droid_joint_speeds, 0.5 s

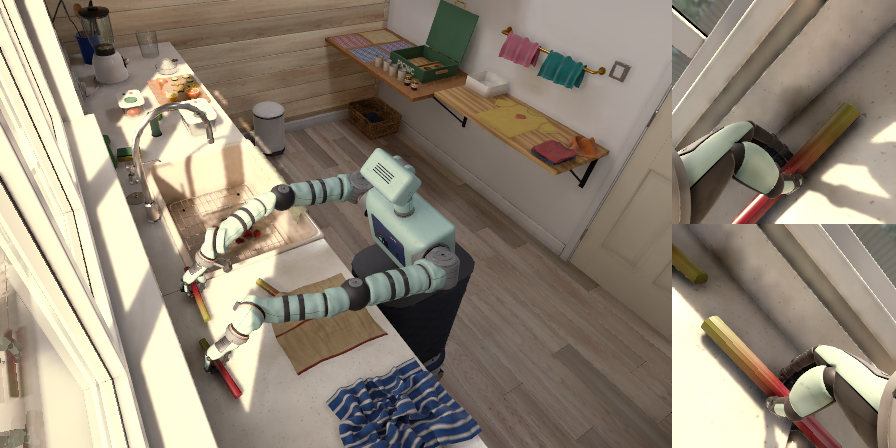R joints 109 36 -84 40 102 -68 52, 783 -150 929, 0 0 -100, 100 -1 0, 16, tips 13 24 104, 17 53 106, 3 53 105. L joints 110 22 -83 19 97 -64 50, 811 130 930, 9 1 -100, -99 -12 -9, 17, tips 13 -23 105, 18 -52 105, 4 -52 106. Torso joints 141. Base. Camera 921 822 2063, -42 -62 -67, -85 52 6

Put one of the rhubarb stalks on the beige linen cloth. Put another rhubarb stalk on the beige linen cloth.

[0.04, 0.00, 0.04, -0.04, 0.04, -0.07, -0.03, 0.98, 0.000, 0.000, 0.000, 0.000, 0.000, 0.000, 0.000, 0.000, 0.000, 0.04, 0.10, 0.02, 0.19, -0.02, -0.09, 0.12, 0.97, 0.000, 0.000, 0.000, 0.000, 0.000, 0.000, 0.000, 0.000, 0.000, 0.000, 0.000, 0.000, 0.000]
